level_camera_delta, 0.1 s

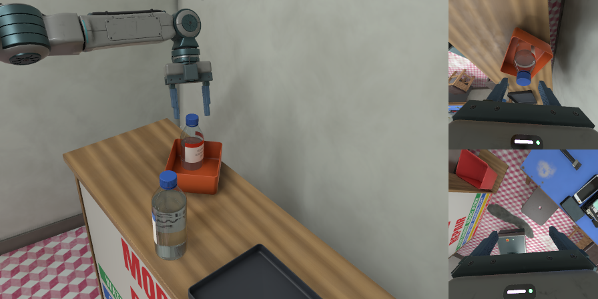R -60 448 -188, 0 100 0, -23 0 -97, 110. L -55 501 850, 14 87 -47, 96 0 29, 66. Camera 667, 3 58 81, 100 -5 0

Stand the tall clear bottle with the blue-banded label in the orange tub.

R499500500500500500500 L492470473503500501500
